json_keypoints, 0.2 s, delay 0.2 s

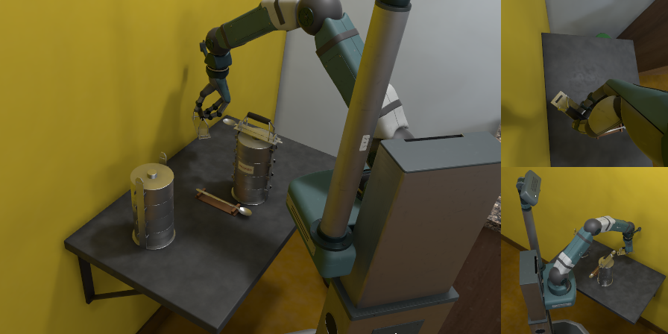R 569 314 191, 4 61 -79, -3 -79 -61, 12, tips 16 30 124, 22 56 126, 4 58 125. Base. Camera -683 583 964, 75 -27 -60, -27 -96 9
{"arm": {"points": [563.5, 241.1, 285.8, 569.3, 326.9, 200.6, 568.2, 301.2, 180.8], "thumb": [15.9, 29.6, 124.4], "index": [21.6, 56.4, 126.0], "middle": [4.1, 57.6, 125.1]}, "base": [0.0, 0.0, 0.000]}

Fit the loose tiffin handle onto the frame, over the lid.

{"arm": {"points": [541.7, 282.2, 320.4, 512.8, 357.0, 230.6, 519.2, 342.4, 218.6], "thumb": [18.2, 46.6, 119.4], "index": [20.4, 44.7, 121.7], "middle": [4.1, 52.6, 124.1]}, "base": [-0.1, 0.0, 0.000]}
